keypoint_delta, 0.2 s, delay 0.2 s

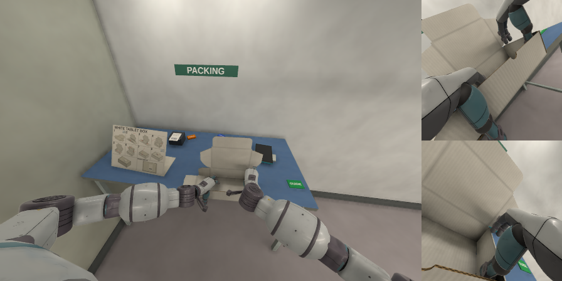R 231 672 530, 25 88 40, 27 -46 85, 86, tips 21 2 153, 30 109 155, 6 109 155. L 4 753 517, 18 95 26, -51 32 -80, 119, tips 22 13 152, 30 -129 153, 6 -131 154. Base. Head 17 36. Camera 1551, 0 58 82, 100 0 0

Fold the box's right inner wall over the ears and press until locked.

R509507507501495497486520479t499505501i500500500m500500500 L500511505501493494489513482t500500500i500500500m499515502 B500500500
